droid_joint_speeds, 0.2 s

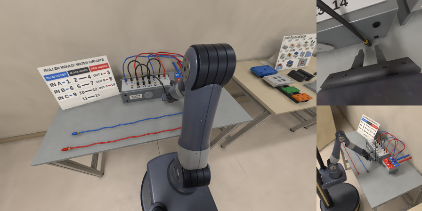R joints 6 30 109 38 4 -46, 550 -39 840, 62 -2 -79, 3 -100 5, 34. Torso joints 404. Base. Head -11 50. Camera 16 138 1425, 62 -13 -77, -20 -98 0

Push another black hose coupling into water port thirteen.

[-0.07, 0.13, -0.07, -0.17, -0.23, 0.14, 0.69, 0.000, 0.000, 0.000, 0.00, 0.00, 0.00]
